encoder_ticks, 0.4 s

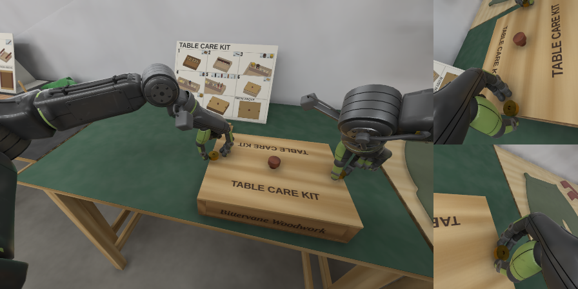R joints 129 37 -119 114 -98 89 -66, 472 -202 88, 0 -1 -100, 73 -68 0, 19, tips 15 25 124, 24 59 125, 6 60 125, -10 43 56, -22 42 51. L joints 102 49 -88 109 97 -61 6, 468 109 87, 1 0 -100, -57 82 0, 36, tips 15 -21 125, 23 -72 126, 6 -72 125, -10 -40 63, -21 -39 57. Torso joints 235. Base. Camera 106 19 415, 76 18 -63, 22 -97 0
3511,2465,692,3350,932,3066,1298,19,15,25,124,24,59,125,6,60,125,-10,43,56,-22,42,51,3210,2604,1042,3283,3152,1357,2115,36,15,-21,125,23,-72,126,6,-72,125,-10,-40,63,-21,-39,57,235,0,0,2048

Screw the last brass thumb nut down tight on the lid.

3511,2465,692,3350,932,3066,1298,4,16,48,117,22,49,122,6,48,120,-10,44,56,-21,41,52,3211,2603,1042,3288,3149,1358,2122,35,15,-21,125,23,-71,125,6,-71,126,-10,-40,66,-21,-39,60,235,0,0,2048
